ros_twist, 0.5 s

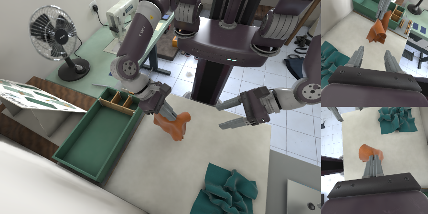R 559 -74 183, -2 61 -79, 100 3 0, 3. L 503 84 194, 28 -73 -62, -94 -35 0, 60. Base. Camera 814 15 657, -49 -25 -84, -39 92 -4

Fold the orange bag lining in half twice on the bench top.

right_twist: {linear: {x: 0.001, y: 0.001, z: -0.001}, angular: {x: 0.00, y: 0.00, z: 0.02}}
right_gripper: {position: 0.002}
left_twist: {linear: {x: 0.000, y: -0.001, z: 0.000}, angular: {x: 0.00, y: 0.00, z: 0.00}}
left_gripper: {position: 0.060}
cmd_vel: {linear: {x: 0.000, y: 0.000}, angular: {z: 0.000}}
